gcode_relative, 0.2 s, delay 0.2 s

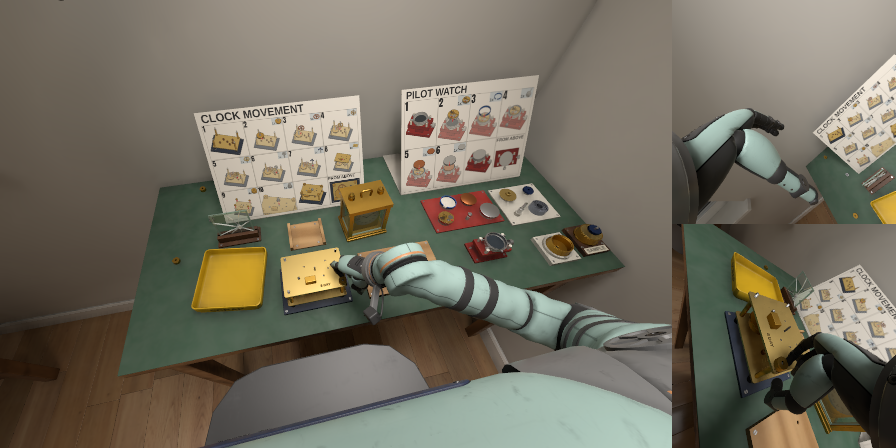R 309 -95 85, 0 0 -100, 81 59 0, 13, tips 16 23 90, 14 60 92, 6 36 63. L 537 195 564, 0 0 -100, -100 0 0, 81, tips 13 10 103, 18 -89 104, 3 -90 105. Base. Head -12 53. Camera 76 -14 652, 57 -12 -81, -21 -98 1

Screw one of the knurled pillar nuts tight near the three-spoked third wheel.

T1 G91 G1 X6.8 Y9.5 Z-0.6 A0.1 B0.1 C1.4 S12.0
T1 M100 (index) 0.0 0.2 -0.2
T2 G91 G1 X0.4 Y0.4 Z-0.2
M100 (base) -0.1 -0.4 0.0
